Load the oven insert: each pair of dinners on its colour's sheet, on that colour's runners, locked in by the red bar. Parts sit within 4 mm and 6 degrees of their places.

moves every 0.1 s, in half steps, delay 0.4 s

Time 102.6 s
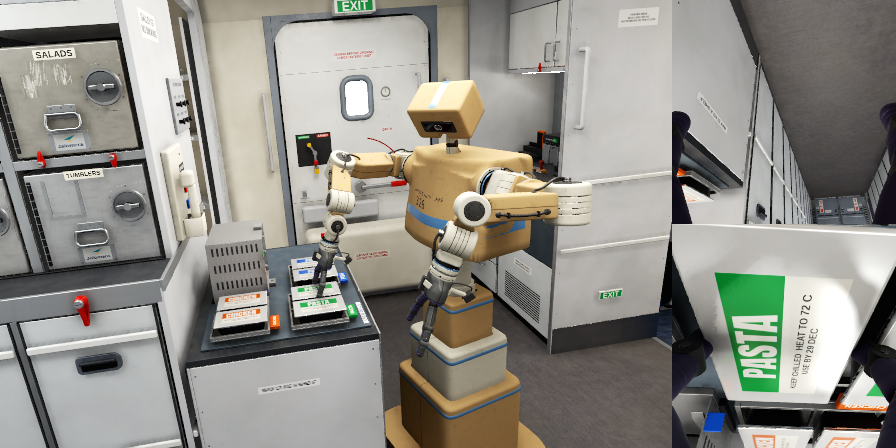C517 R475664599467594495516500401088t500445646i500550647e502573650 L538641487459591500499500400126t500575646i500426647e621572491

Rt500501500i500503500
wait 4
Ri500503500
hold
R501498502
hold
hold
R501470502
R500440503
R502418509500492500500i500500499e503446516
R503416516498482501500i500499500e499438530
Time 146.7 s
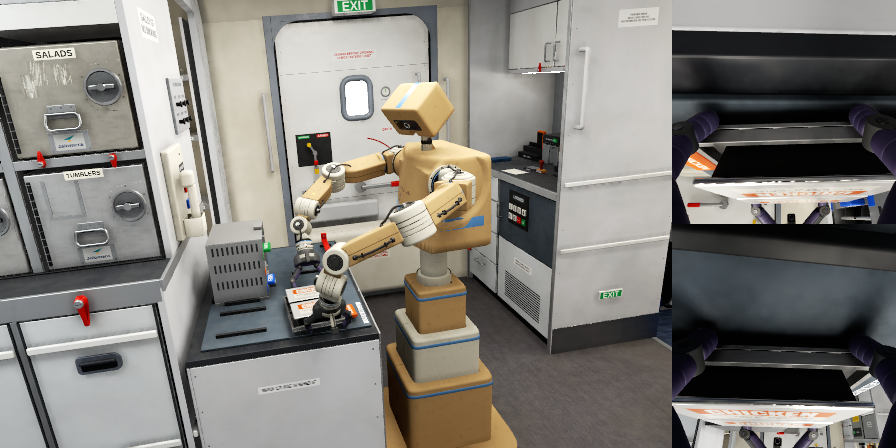C517 R470673614513583445597500522091t500446646i500553646e495591695 L484673556488582555403501477090t500553646i500447646e545587521

R503450537495502504500 L488450563501502504500
R501458565i500499501e481464574 L481456592501504504500
R492462583496502501500 L474460609
R489462586497502500500 L473462613504504502500i500501500
R488462584497502500500 L471464611
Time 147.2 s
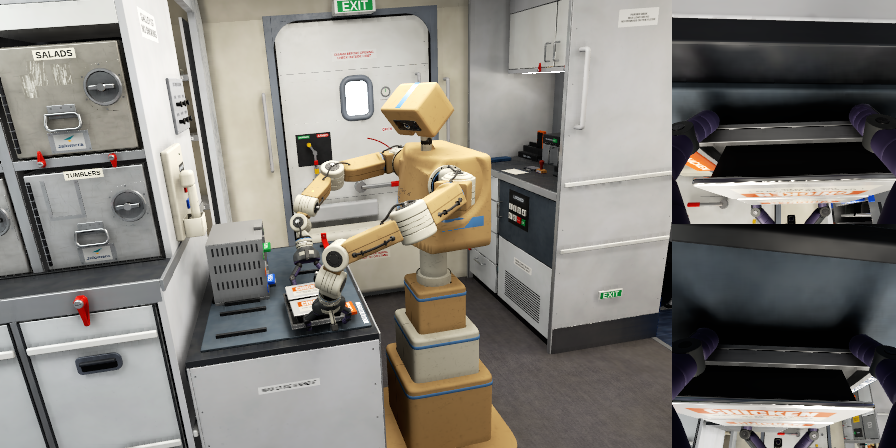C517 R470669616512583446598500522091t500446646i500553646e494588698 L484670557487583555403500477090t500553646i500447646e546585521

R488464581496502501500 L472464608t500501500e450488543
R486464583496502501500 L471464611503504503500i500501501
R486464585496502501500 L470462613
R485462587497502500500 L470462615503502500500
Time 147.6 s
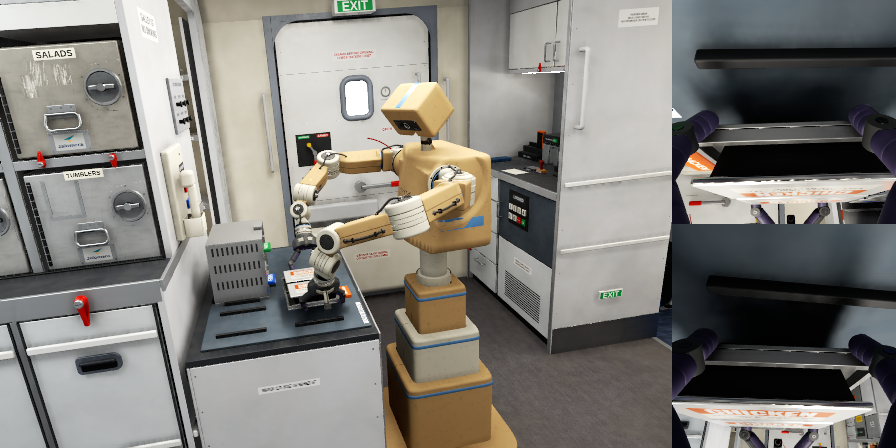C517 R467663634510583445598502520090t500446646i500553647e491581716 L480663575488583555402499480090t500553646i500447646e541583524

R485464584497502500500 L470464613503502500500i500502501
R485464581t500502501 L470464610504502502500
R486466575496502501500 L472464606503502503500
R490468562 L477466590t500502500
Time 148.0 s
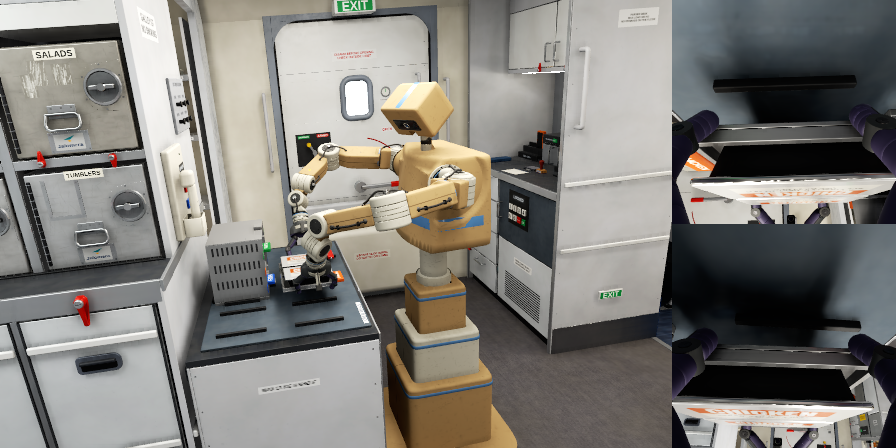C517 R463657654508583445598502517090t500446646i500553647e493576733 L474657594489583555402499482090t500553646i500446646e532581533

R495476541 L485474571
R500482516498500501500t500502500 L491482545505500503500
Rt500503500
L499490514i500503500
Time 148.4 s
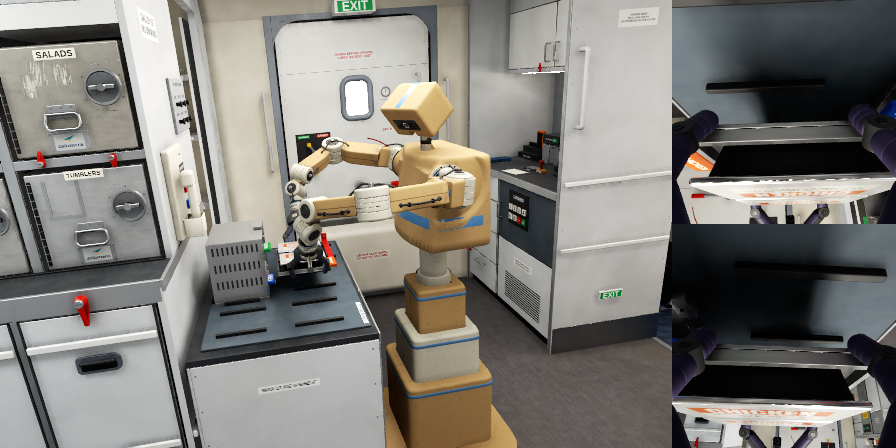C517 R459651673507583444599501515090t500446646i500553647e497572747 L469652613491583555401499484090t500553646i500446647e523579546

Rt500503500
hold
R503492485 L496490514i500503501
R482492479t500503500 L479492510
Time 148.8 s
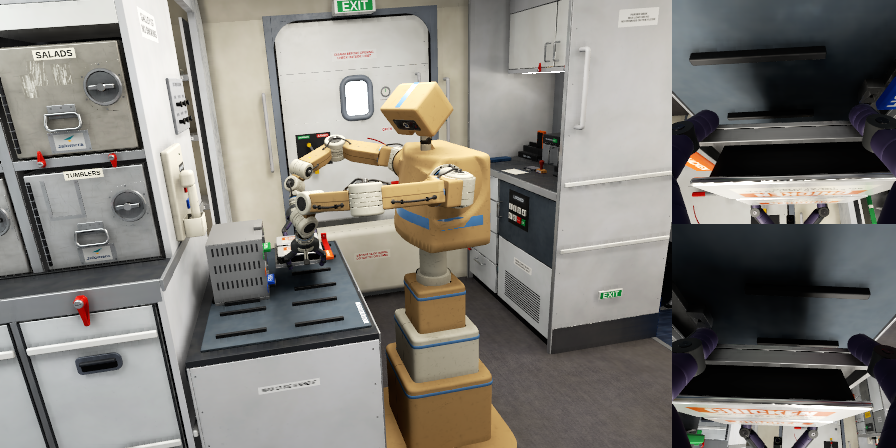C517 R458649681507583444599502514090t500446646i500553647e499571751 L467650621491583555401499485090t500553646i500446647e520578552

R462494474 L459494504503496503500
R448496473497500500500 L446494501503492500500
R449496478497506500500 L445494500503488500500
R466494487497520503500 L463494497504478502500
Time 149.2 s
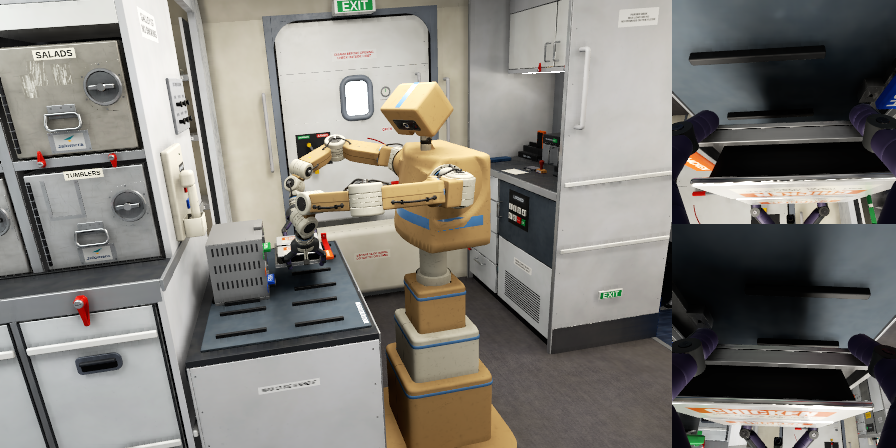C517 R457649681507583444599501514090t500446646i500553647e499571751 L466649621491583556401499485090t500554646i500447646e520578552

R486492496498532504500 L486494496503466503500i500504501
R497488500498538507500t500499500 L497492497499460508500t500499500i500504501
R496486498498538513500t500498500i500501500e518500545 L496488498496460514500
R493486498499536517500 L494486500496462517500
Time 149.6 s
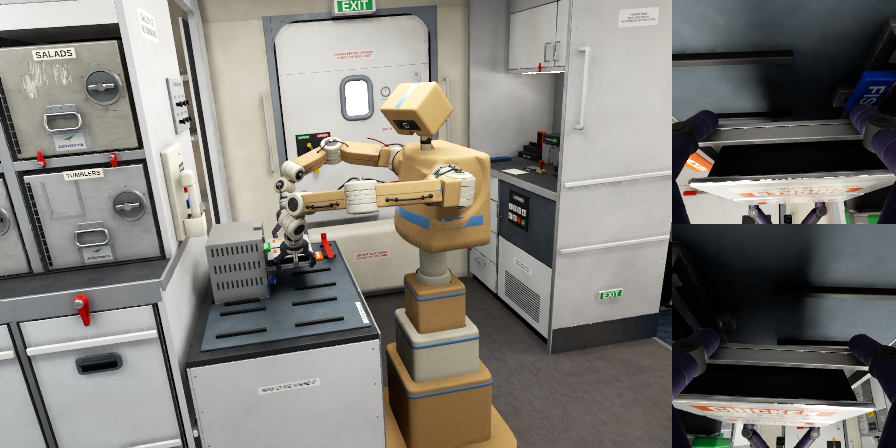C517 R447650679507583444599500513089t500448646i500553647e495572741 L456650619490583556402500482092t500554646i500446646e517578560

R492484497500536521500i500504500 L492486499494462518500i500498501
R488482495501536520500i500505500 L487484500493464519500i500495501
R480482496501538520500i500506500 L482484500492464518500i500493500e496490511
R469482492503536519500i500508500 L469484498492464518500i500490500
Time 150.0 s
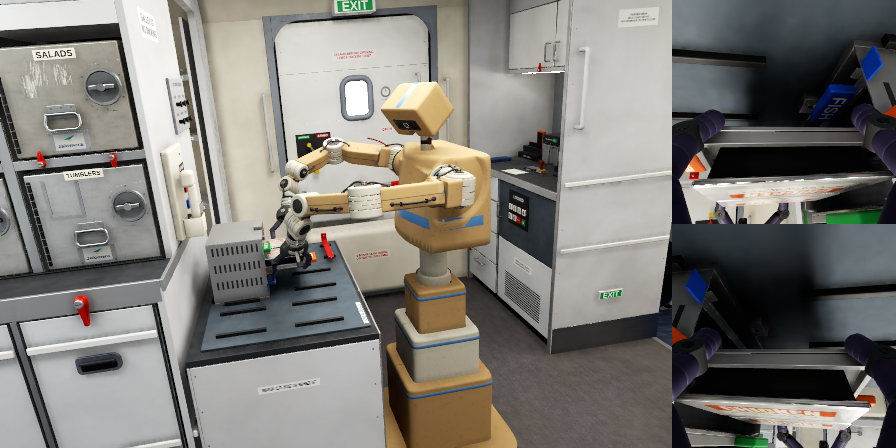C517 R444649682491583444599506492085t500448646i500550647e498573749 L454650616474583550408494461086t500554646i500452647e520580552

R460484490504536517500i500509500 L459484495492464515500i500488499
R450486488502538511500i500510499 L448486495495462512500i500486499
R443488488499538508500i500511499 L444488493498462507500i500485498
R451490486497532505500i500513498 L452490496501468504500i500484498
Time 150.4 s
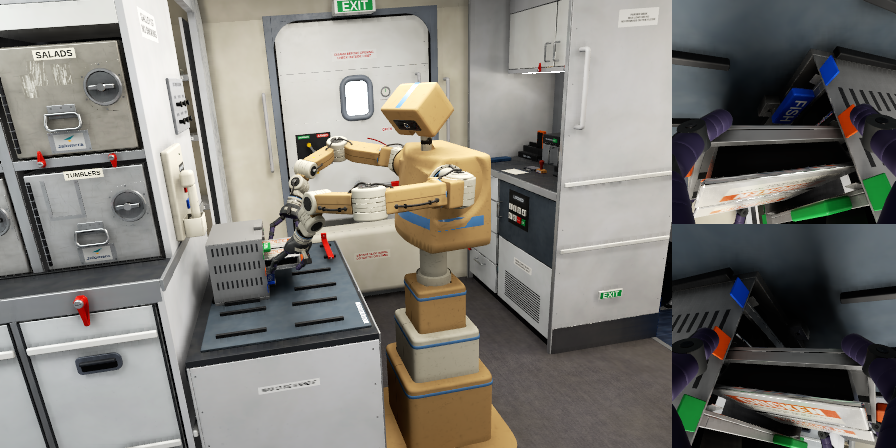C517 R440648683466581452593520469085t500447646i500548647e501573755 L451648613454581536421480442082t500554646i500456647e521580549

R467490486497524503500i500515498 L465492499500474503500i500485498
R484492490i500516498 L483492499i500484497
R493494498497508503500i500517498 L496494498i500484497
R499496508i500518497 L505498490504496502500i500483497
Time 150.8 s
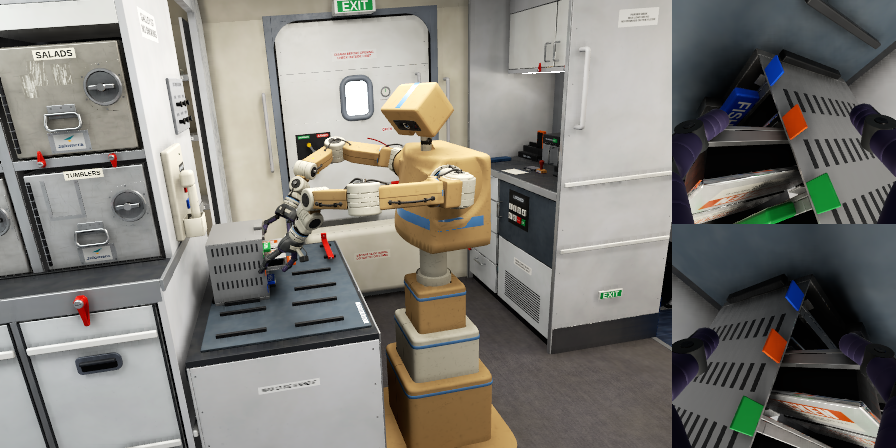C517 R429646684449579465581530449083t500447646i500547647e498573749 L440647609441579518439471426085t500554646i500453648e518579557

R502498514i500516497 L507500484
R502500514 L508502482
R500500513i500504499 L507500484i500496499
R501498510i500493501 Li500508501
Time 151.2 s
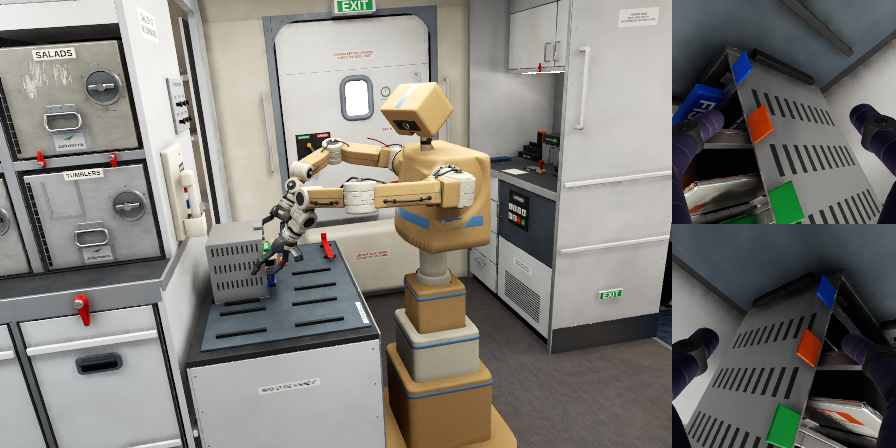C517 R423646685445578471575531441087t500447646i500550647e496573745 L435647607439578511447469421089t500554646i500448647e516579562

Ri500490502 L503498495i500511502
Ri500491502 Li500510502
hold
Ri500497500
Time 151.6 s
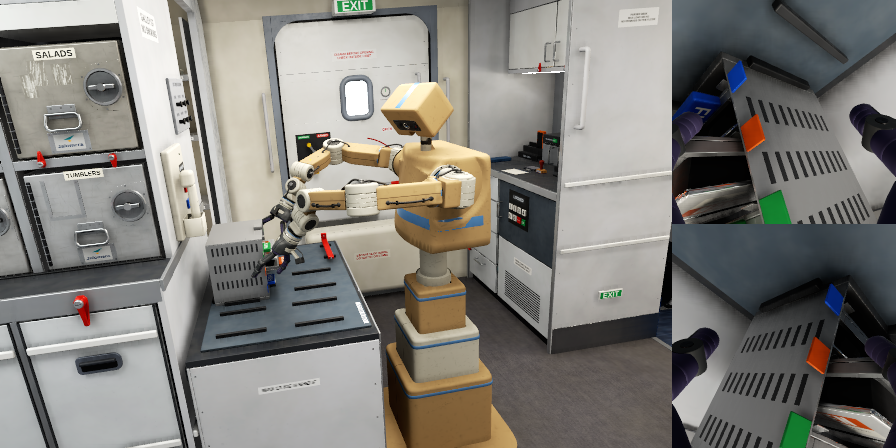C517 R423647688444577471574531440101t500447646i500564645e497574748 L436647604438578511448470420102t500554646i500435645e517580558

hold
R503496497 L503496497
R503496495
hold
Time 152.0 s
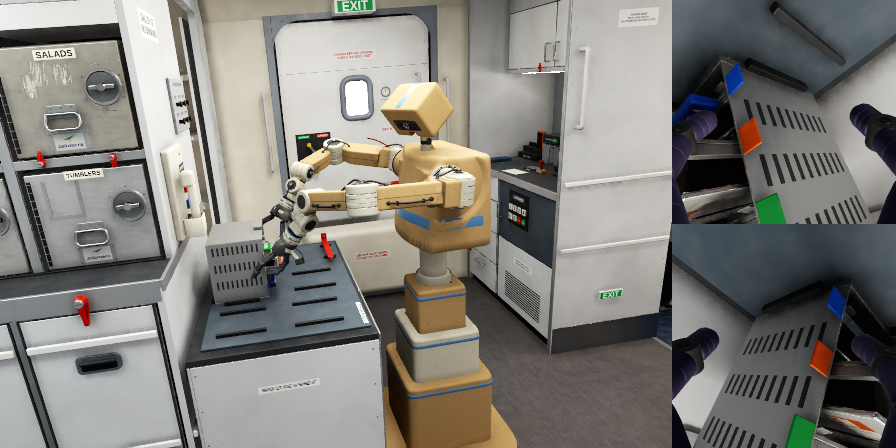C517 R423647688444577471574530440091t500447646i500554647e497574748 L436647603438578511448470420091t500554646i500446647e518580558

hold
hold
R528494505499500498500e505490509
R553494507494500500500t500499500
R569496494483504499500
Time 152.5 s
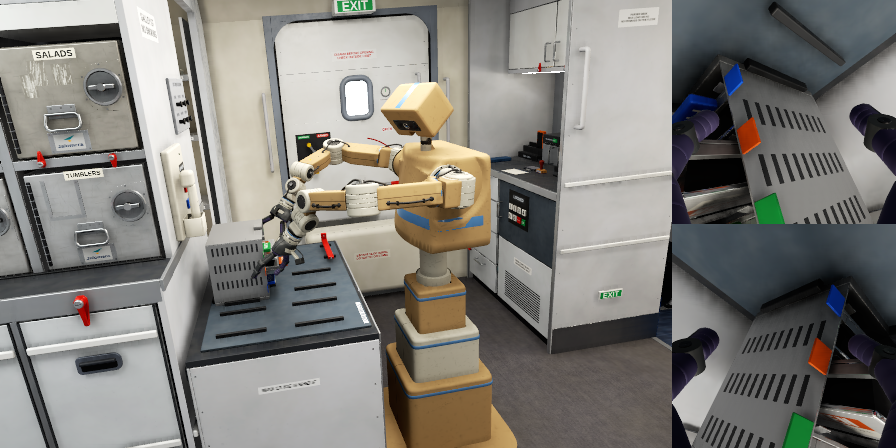C517 R423647688444577471574531440090t500447646i500553646e497574748 L436647603438578511448470420091t500554646i500446647e518580558

R568502478472508498500 L504498499
R562504468467510499500
R557504462466512500500
R556504452466512500500
R554506443467514502500
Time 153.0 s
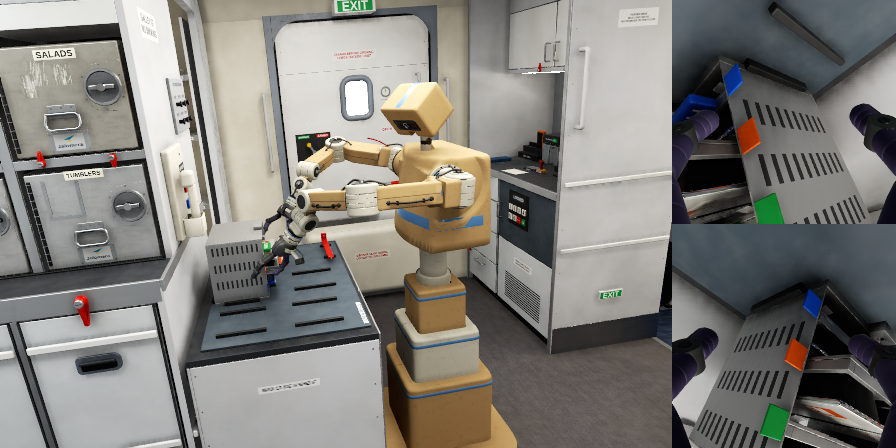C517 R431646688444576467573527437090t500446646i500553646e500573754 L436647603438578511448470420091t500554646i500446647e518580558

R547506428472520508500e480538470
R538506415478524511500e464538436
R530506403483528514500e452544404
R525504400487530516500e454552382
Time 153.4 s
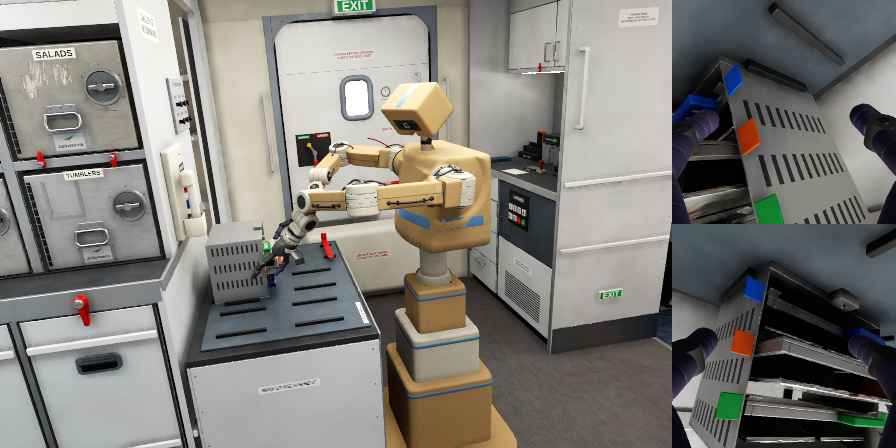C517 R443648680441567455567510426091t500446646i500553646e504580761 L436647603438578511448470420091t500554646i500446647e518580558

R518500416490524513500e470546391
R513496441493518511500e485540421
R508496469
R505496490
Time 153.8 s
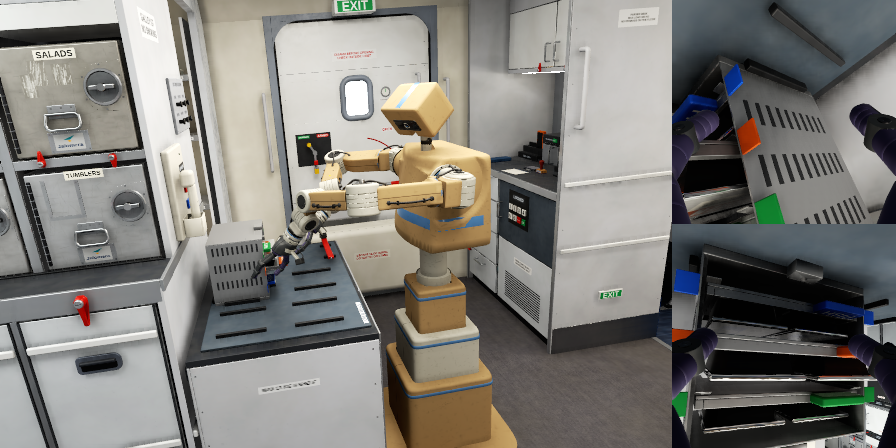C517 R451649663429555456553501416091t500446646i500553646e497588749 L436647603438578511448470420091t500554646i500446647e518580558

hold
hold
hold
hold
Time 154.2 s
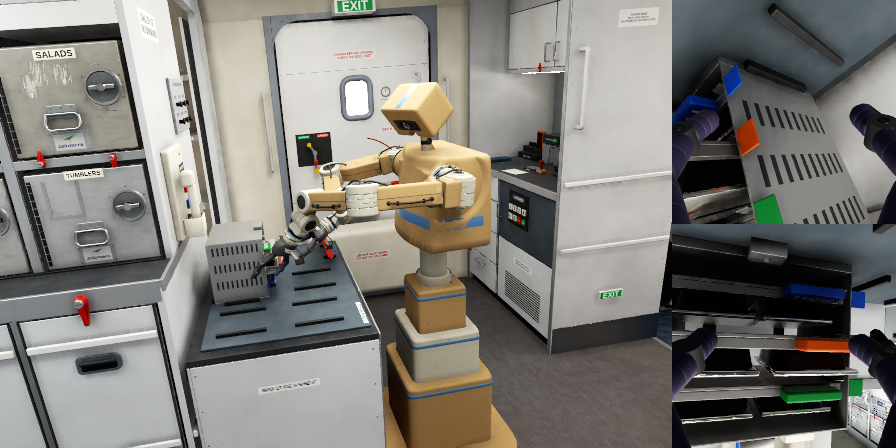C517 R453650650420547463541500409091t500446646i500553646e493597732 L436647603438578511448470420091t500554646i500446647e518580558

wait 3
R489498499
R476498497
R468498493
R468498493
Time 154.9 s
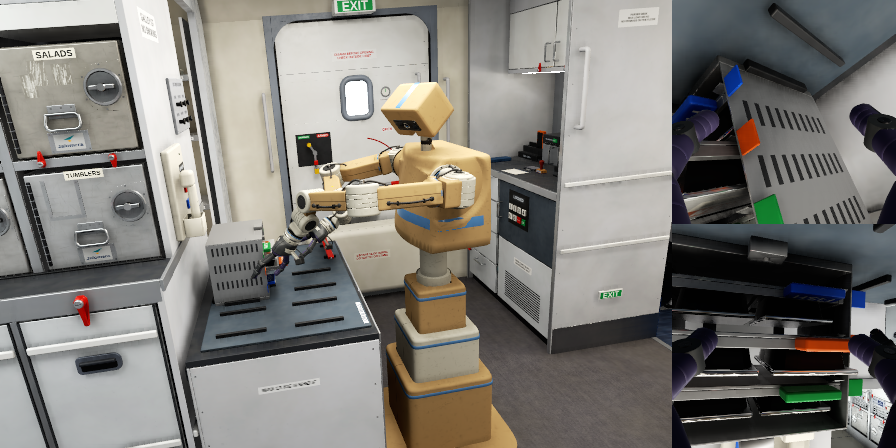C517 R453650650420547463542500409091t500446646i500553646e493597732 L436647603438578511448470420091t500554646i500446647e518580558

R462498493500502500500
R457496492
R457496492e497488481
R462496493
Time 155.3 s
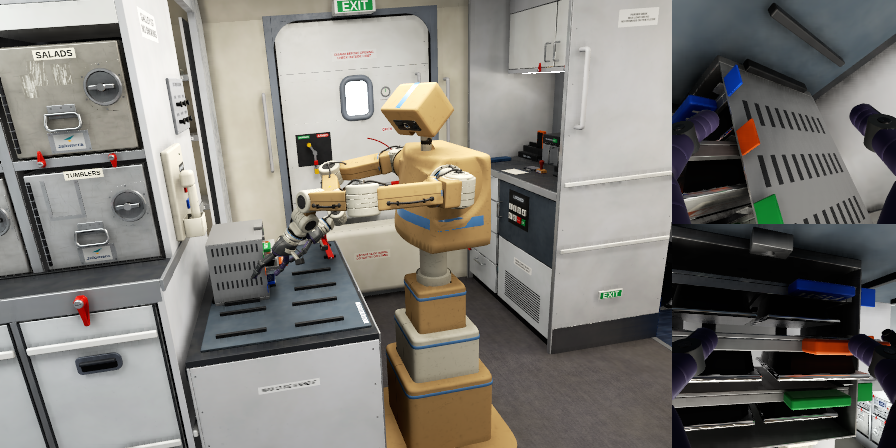C517 R447650649420547463542500409091t500446646i500553646e493595731 L436647603438578511448470420091t500554646i500446647e518580558

R469496495
R478496495
hold
R500494500i500499501
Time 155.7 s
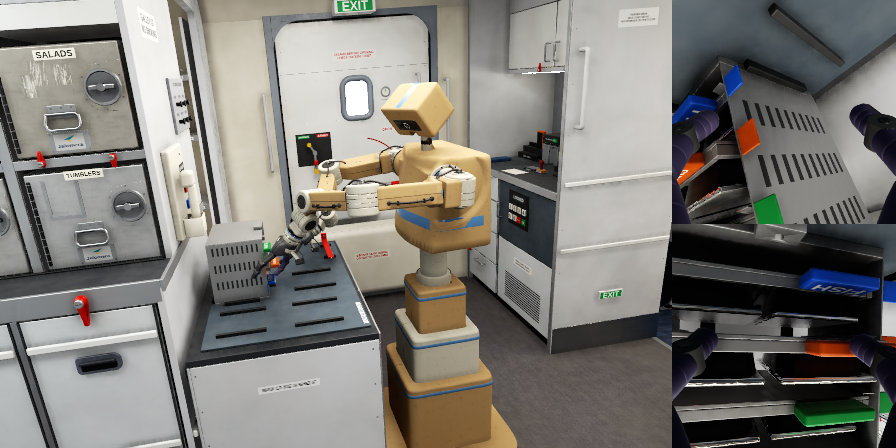C517 R439650647419547464541500409091t500446646i500554646e492593729 L436647603438578511448470420091t500554646i500446647e518580558

R510482502
R514472501500502503500
R503472497498514507500
R489482493496526511500
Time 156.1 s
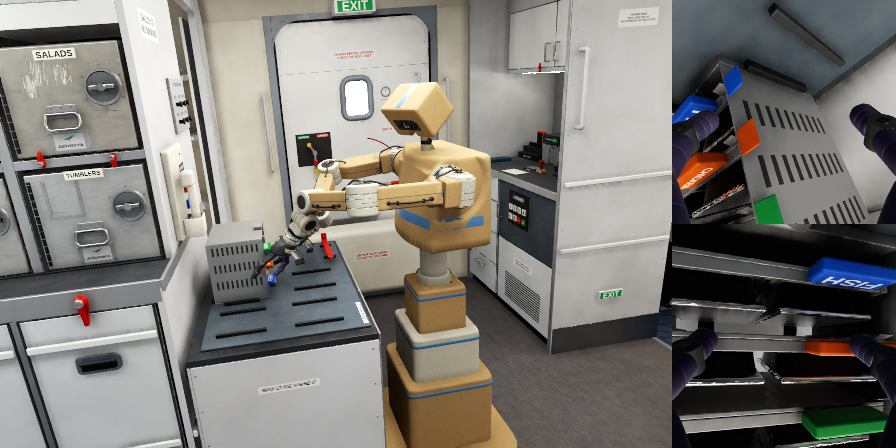C517 R434650647419547464541500409091t500446646i500554646e492593727 L436647603438578511448470420091t500554646i500446647e518580558

R479490491496530514500
R479496491496530514500
R485496495498524510500
R489496496498516507500
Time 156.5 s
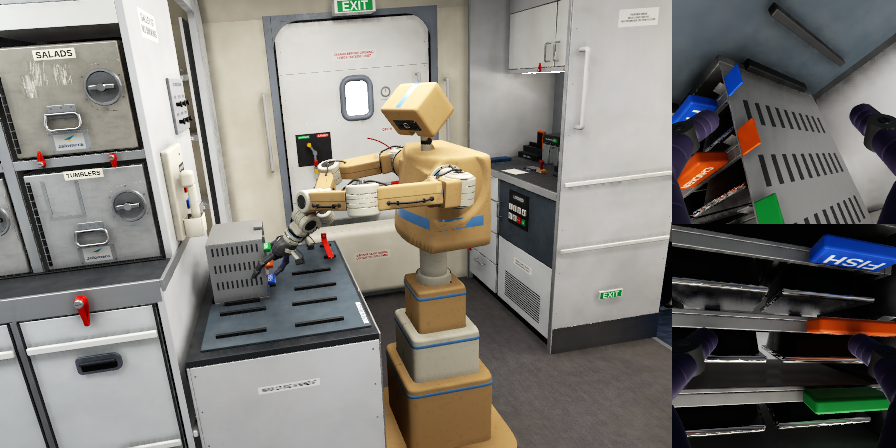C517 R435645647416544469535500406091t500446646i500553647e492593727 L436647603438578511448470420091t500554646i500446647e518580558

R489496499
R489496499
R493496501i500501499
hold
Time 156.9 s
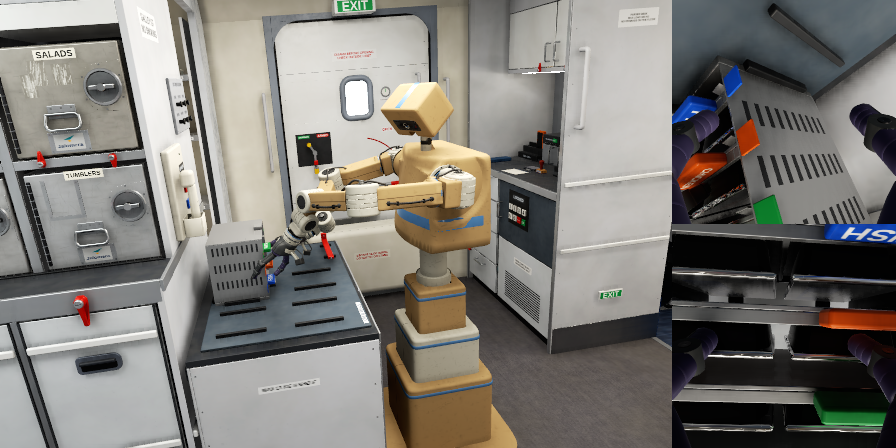C517 R430645646408537485517501401091t500446646i500553647e492599717 L436648603438578511448471420091t500554646i500446647e518580558

hold
hold
R531498505502496499500
R560498515505490496500t500506500i500493500
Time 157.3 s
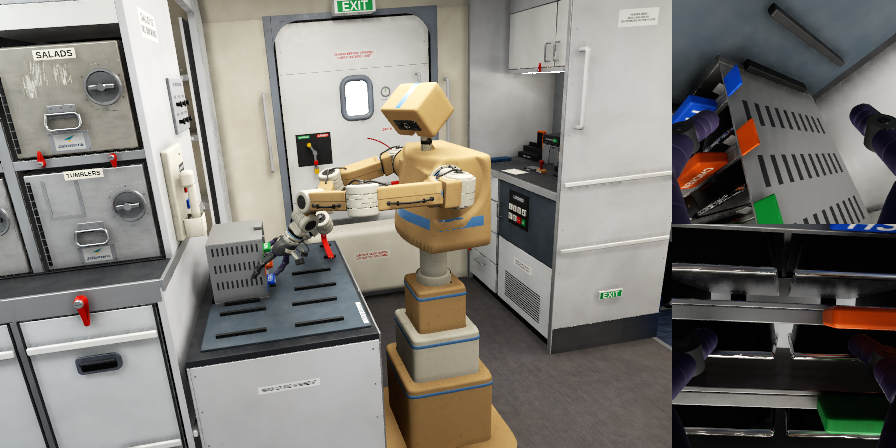C517 R428645645408536486515500401091t500446646i500553647e492599714 L436647603438578511448470420091t500554646i500446647e518580558

R573500540508480494500t500512500i500487500e499494564
R573504564512472492500t500511500i500487501
R557506583513468491500t500507500i500487501
R542510596515466490500t500504500i500488500
R533512603515464487500t500504500i500490500e527408621
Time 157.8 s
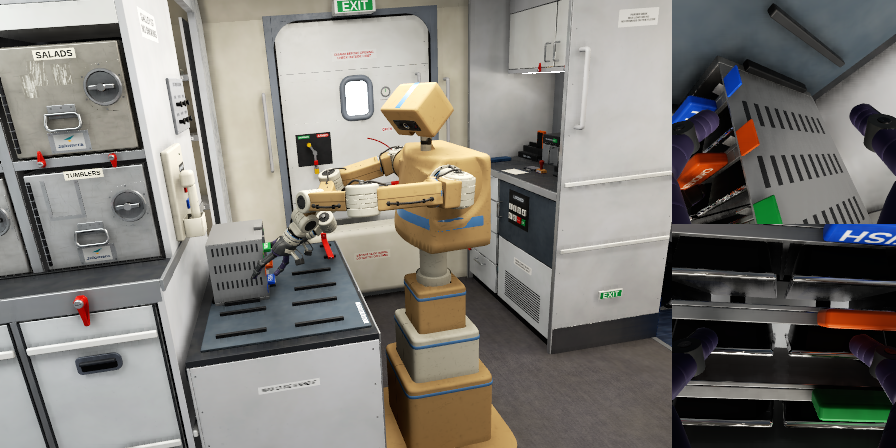C517 R433645646409537484518501402089t500447646i500552646e493600718 L436648603438578511448471420091t500554646i500446647e518580558

R532512605515464487500t500508500i500495500e554460640
R532510602514464488500t500504500i500494499e576506648
R531508597513464491500t500515497i500477494e587514633
R532510596513464491500t500503500i500498500e595514614
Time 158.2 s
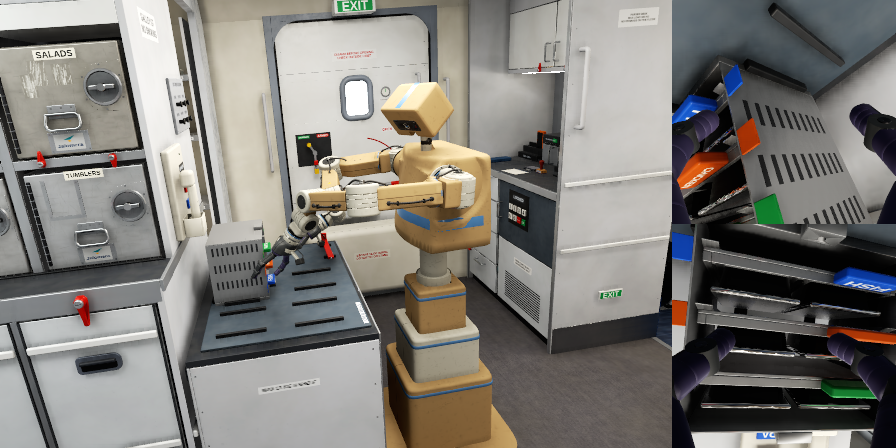C517 R446647661416544468539508408061t500458646i500536647e493588738 L436647603438578511448470420091t500554646i500446647e518580558

R532508596514464488500t500514497i500486496
R531510595514464488500t500498501i500511502
R528508592514464488500
R528510592515464490500
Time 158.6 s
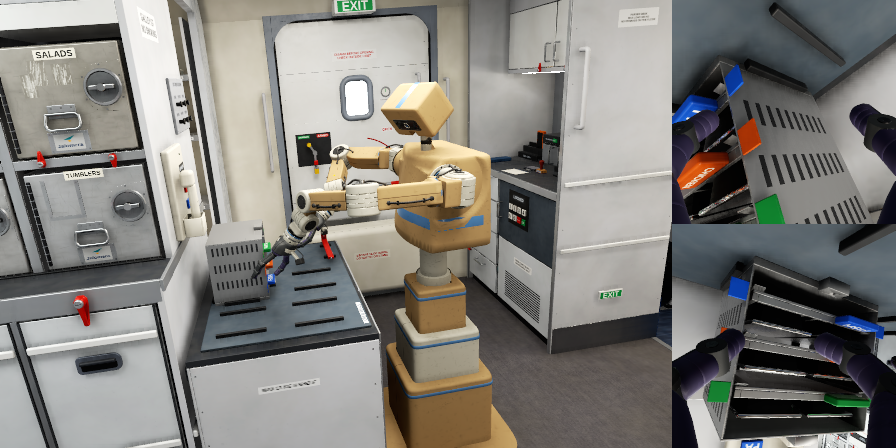C517 R452650682430555454561513422041t500467646i500525645e508584766 L436648603438578511448470420091t500554646i500446647e518580558

R529510589517464489500i500505501 L506498500
R526508586517464489500 L522498507500500494500
R526508586515464487500 L540500516501502489500
R526508583514466488500 L557502530503502482500
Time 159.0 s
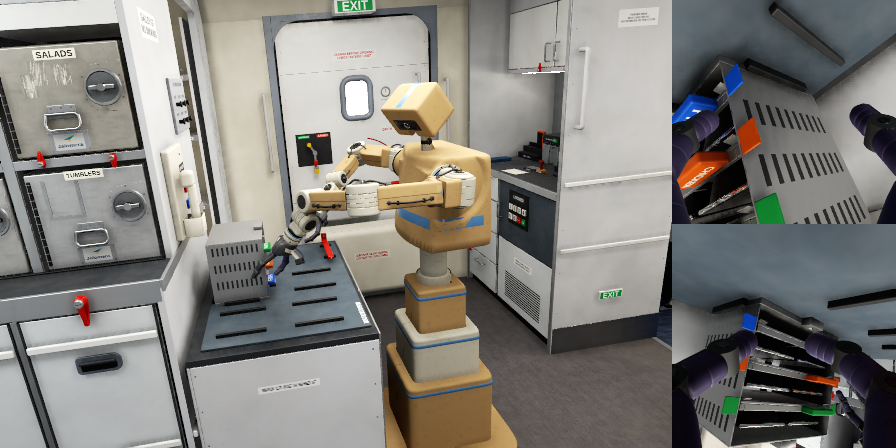C517 R459652701448564444580515442037t500472645i500525646e526584782 L436647603438578511448470420091t500554646i500446647e518580558

R526508586517464489500 L566504541505504475500
R526508586517464489500 L558504553505504472500
R525510584517464489500 L544502560505504469500
R525510584517464489500 L527500566504504468500
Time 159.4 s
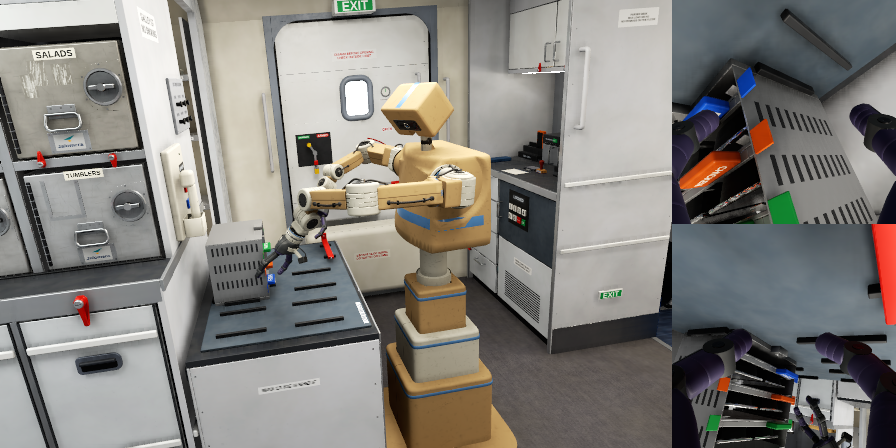C517 R465655720468573440593513466043t500470646i500530647e535583786 L440648605441580511447473420091t500554646i500446647e518579558

R524508580518466490500 L513496565505504469500
R522506568516470491500 L507494554505504475500
R517502551512476492500 L507496539504504483500
R509498526509486495500 L507496518
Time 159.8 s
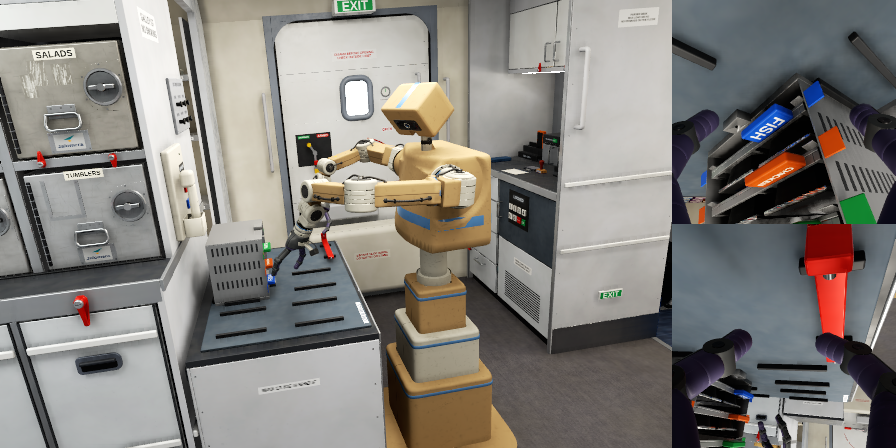C517 R471658738489581442599507491044t500470646i500530647e532581785 L451649616457589516441486421091t500554646i500446647e516578565

L505498503500500497500
R503498497
hold
hold
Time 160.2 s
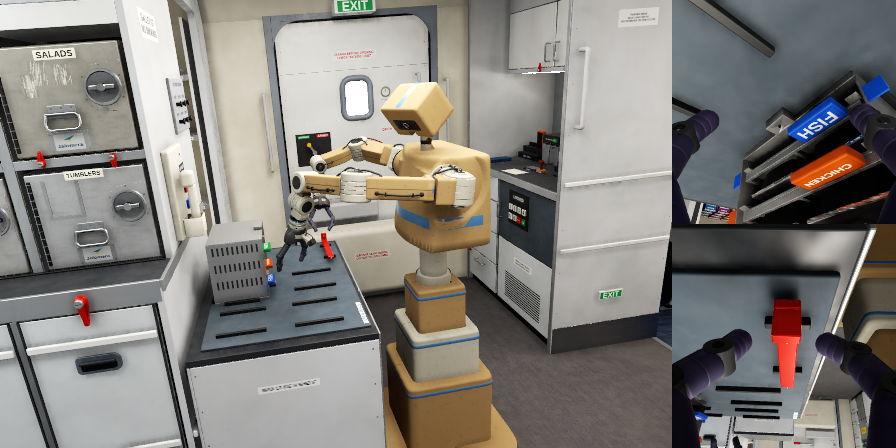C517 R476660753505586449599501512044t500470646i500530647e525578781 L453649627475595519437499422091t500554646i500446647e514576582

hold
hold
R505496496
hold
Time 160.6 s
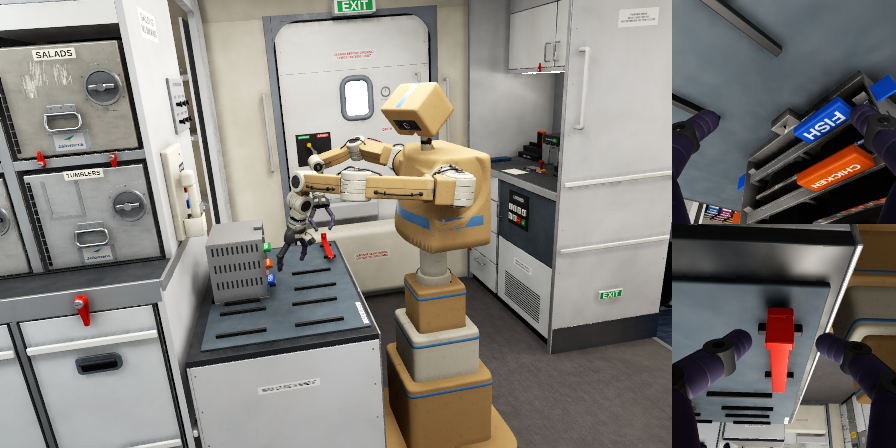C517 R476660754507587451599500515044t500470646i500530647e523577780 L453649628476595519437500422091t500554646i500446647e514576584

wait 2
R502512487
R505530478
R504538473e489528496
R505536475498500501500e493532495
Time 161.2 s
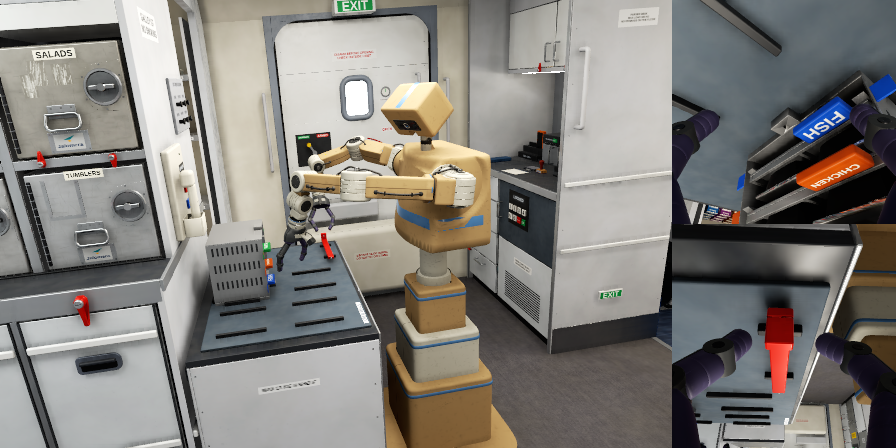C517 R476660754507587451599500515044t500470646i500530647e523577780 L453649628476595519437500422091t500554646i500446647e514576584

R506528479
R505520485
R504510489
hold
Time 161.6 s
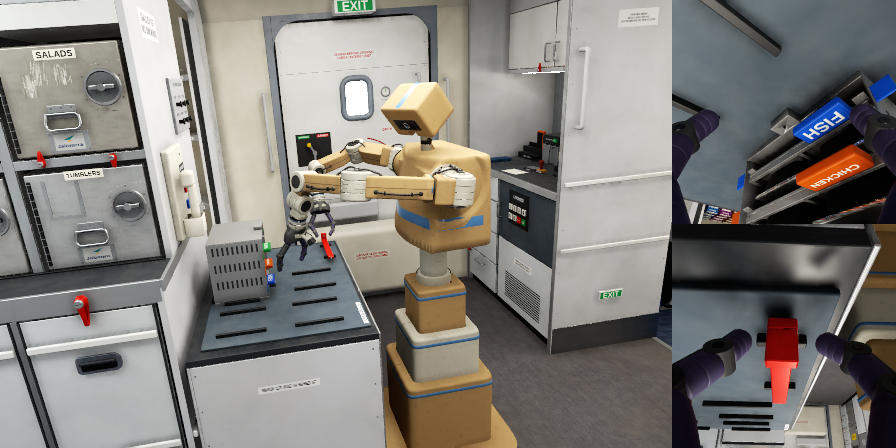C517 R476667750508587451599500515044t500470646i500530647e522581779 L453649628476595519437500422091t500554646i500446647e514576584

hold
Rt500505500i500495500
hold
Rt500505500i500495500
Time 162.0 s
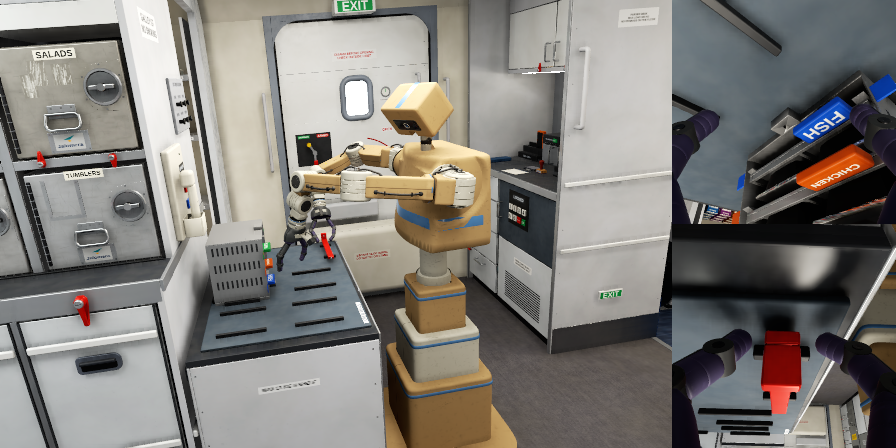C517 R477671747507586450599500515044t500470646i500530647e522584779 L453649628476595519437500422091t500554646i500446647e514576584

Rt500505500i500495500
Rt500505500i500495500
Rt500505500i500495500
Rt500505500i500495500
Rt500505500i500495500
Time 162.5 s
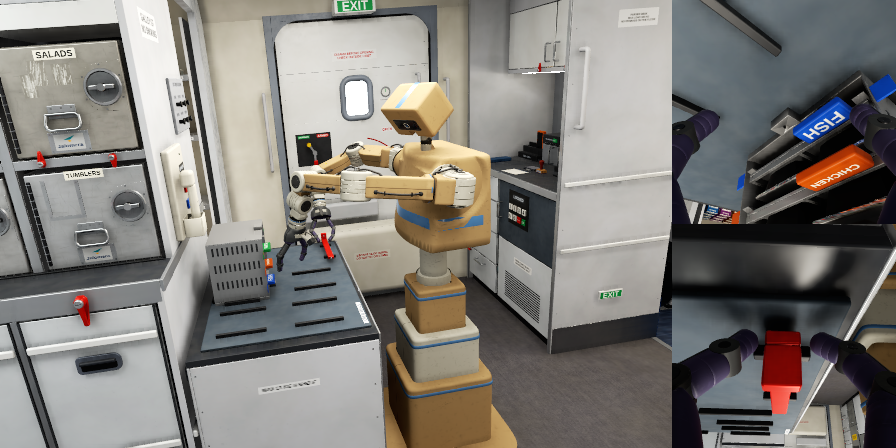C517 R477671747507586450599500515034t500475646i500525647e522584780 L453649628476595519437500422091t500554646i500446647e514576584

Rt500499500i500498500
Rt500502499i500495498
Rt500506497i500490496
hold
